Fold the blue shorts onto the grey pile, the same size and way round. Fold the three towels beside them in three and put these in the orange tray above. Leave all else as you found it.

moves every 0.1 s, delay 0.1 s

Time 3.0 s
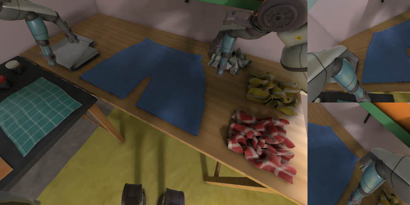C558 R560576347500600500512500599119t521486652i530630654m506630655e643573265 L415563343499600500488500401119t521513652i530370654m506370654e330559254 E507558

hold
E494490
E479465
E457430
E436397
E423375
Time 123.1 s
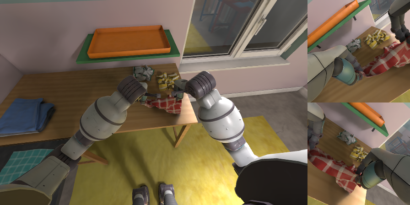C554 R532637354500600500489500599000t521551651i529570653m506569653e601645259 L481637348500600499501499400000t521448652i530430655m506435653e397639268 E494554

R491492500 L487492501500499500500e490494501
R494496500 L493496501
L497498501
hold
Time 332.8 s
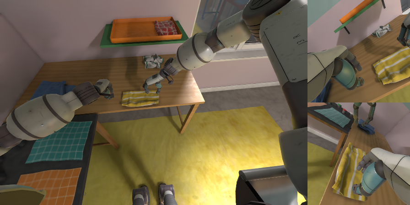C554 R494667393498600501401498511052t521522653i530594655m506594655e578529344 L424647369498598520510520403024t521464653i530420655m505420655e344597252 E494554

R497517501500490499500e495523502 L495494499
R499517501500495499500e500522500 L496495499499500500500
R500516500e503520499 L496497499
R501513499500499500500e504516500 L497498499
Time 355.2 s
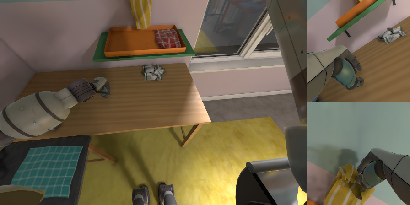C554 R475534482494577563492436577000t521552650i529572654m506573654e556500341 L421643368498598518511518402024t521464653i530420655m505420655e342593251 E494554

hold
R500496500
hold
hold
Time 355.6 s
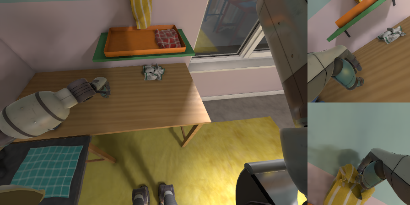C554 R475536485494577564492436576000t521552650i529572654m506573654e554503342 L421643368498598518511518402024t521464653i530420655m505420655e342593251 E494554

R500504500
R500509500
R500515498
R500517497
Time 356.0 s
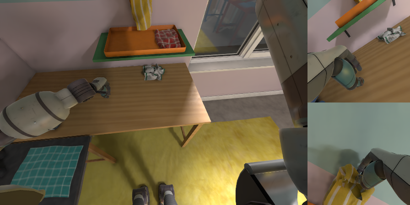C554 R475538485494577564493436576000t521552650i529572654m506573654e555504343 L421644368498598518511518402024t521464653i530420655m505420655e342593251 E494554

R501518493
R501519489499500500500
R501518484e512498498
R502515480498500500500
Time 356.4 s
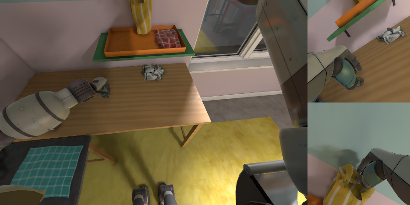C554 R475545483494577564493436577000t521552650i529572654m506573654e558507343 L421644368498598518511518402024t521464653i530420655m505420655e342593251 E494554

R503514478498500500500
R502517479497500500500
R502520481497500499500
R501518483497500499500
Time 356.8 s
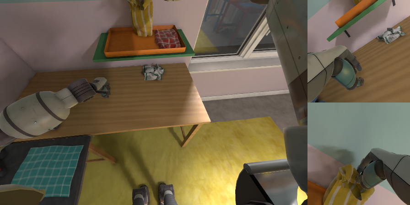C554 R476551475494578562493438578000t521552650i529572654m506573654e564506343 L421644369498598518511518402024t521464653i530420655m505420655e342594252 E494554

R501518483497500500500e509498498
R502518483496500500500
R502517483
R502519483497500499500
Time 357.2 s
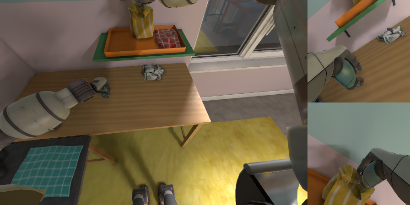C554 R476559468494581559492441580000t521552650i529572654m506573654e568506342 L421644369498598518511518402024t521464653i530420655m505420655e342593251 E494554

R502521484496500499500
R502519485495500500500e505500500
R502518485495500500500e505499499
R502519485495500499500e504500500
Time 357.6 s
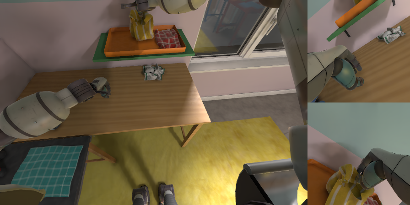C554 R477566461494583555492445583000t521552650i529572654m506573654e572507341 L421644369498598518511518402024t521464653i530420655m505420655e342593251 E494554

R501520485495500499500e504502500
R502520486495500499500e504502500
R502520486495500500500e504502500
R502519486495501500500
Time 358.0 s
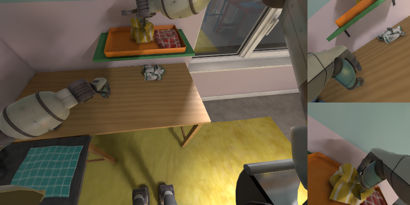C554 R478574455495587550491450586000t521552650i529572654m506573654e574507341 L421644368498598518511518402024t521464653i530420655m505420655e342593251 E494554

R501521486493500499500
R501520488491500499500
R501520489490500499500
R501522489489500499500e496500501
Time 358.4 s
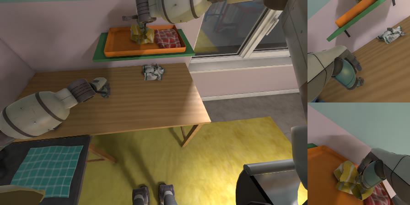C554 R478582449496591542491458590000t521552650i529572654m506573654e575509341 L421643368498598518511518402024t521464653i530420655m505420655e341593251 E494554

R500521489489500499500e495499501
R501519490489500499500e495500501
R501518490489500499500
R501516491489500499500
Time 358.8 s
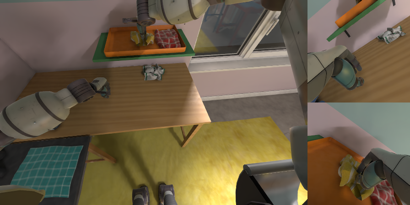C554 R479591444497596528491472596000t521552650i529572654m506573654e573509342 L421644368498598518511518402024t521464653i530420655m505420655e342593251 E494554

R501513492490500499500
R501510494493500499500
R500505497496500499500
R500502499
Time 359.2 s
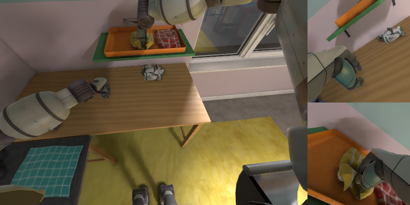C554 R479597440498599515491484598000t521552650i529572654m506573654e572510342 L421644368498598518511518402024t521464653i530420655m505420655e342593251 E494554

R500500500
hold
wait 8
R501501500499500500500
R502502499498500500500
